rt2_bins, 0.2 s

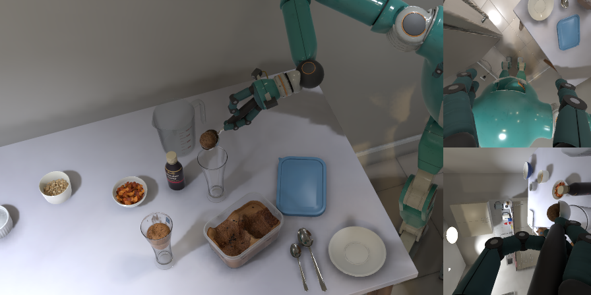R 518 -560 1092, 69 -69 -21, -16 14 -98, 17, tips 0 27 109, 12 68 143, -12 54 146. L 307 -33 1230, -1 0 -100, 0 -100 0, 126, tips 0 75 145, 12 -74 147, -12 -74 147. Camera 1497 54 2443, -51 -33 -79, -47 88 -6

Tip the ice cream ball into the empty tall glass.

0 132 133 124 112 144 141 251 128 128 128 128 128 128 128 128 128 128 128 128 128 128 128 0 128 128 128 128 128 128 128 128 128
